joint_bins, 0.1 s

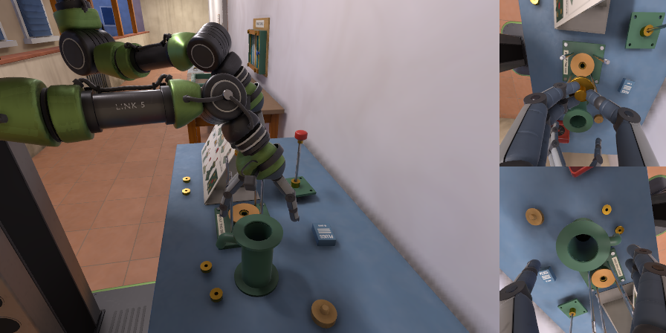R joints -12 -6 96 -25 -56 -139, 482 -176 922, 1 0 -100, -93 36 -1, 126, tips 0 -73 145, 12 72 147, -12 72 146. L joints -33 2 98 -23 -67 -145, 485 4 992, 1 1 -100, 100 -2 1, 7, tips 0 12 146, 12 -13 146, -12 -11 146. Torso joints 821. Base. Camera 378 -580 1259, 18 86 -49, 98 -20 1

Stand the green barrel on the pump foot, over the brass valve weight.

128 129 120 126 134 132 255 128 128 128 128 128 128 128 128 128 128 129 113 125 141 134 0 128 128 128 128 128 128 128 128 128 128 128 128 128
